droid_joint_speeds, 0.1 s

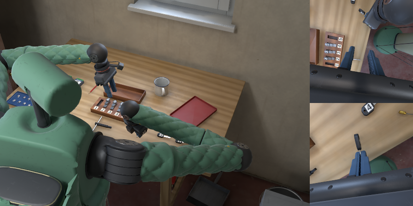R joints 53 47 -74 136 -132 103 109, 542 -150 70, 24 -11 -97, -48 -87 -2, 1. L joints 81 35 -75 126 -89 88 -9, 576 -13 282, -4 -26 -97, -99 14 0, 33. Torso joints 798. Camera -614 -522 1378, 72 18 -67, 25 -97 1

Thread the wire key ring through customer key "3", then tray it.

[0.04, 0.41, 0.12, 0.08, 0.00, -0.59, -0.74, 1.00, -0.02, -0.09, -0.03, -0.02, -0.06, -0.02, 0.07, 0.70, -0.001]
